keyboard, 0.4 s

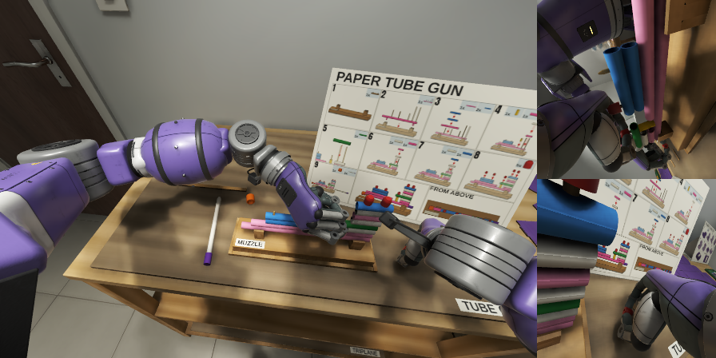R 279 412 188, -5 100 6, 76 0 65, 2, tips 17 34 106, 19 57 108, 6 45 65, -10 42 58. L 137 316 206, 94 34 -4, 4 1 100, 2, tips 18 -34 106, 18 -57 108, 7 -44 67, -10 -41 60. Base. Head 28 46. Camera 434, 0 72 69, 100 0 0

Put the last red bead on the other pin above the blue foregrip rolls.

R> r1 x2 L> thumb 0 2 1 index 0 -4 1
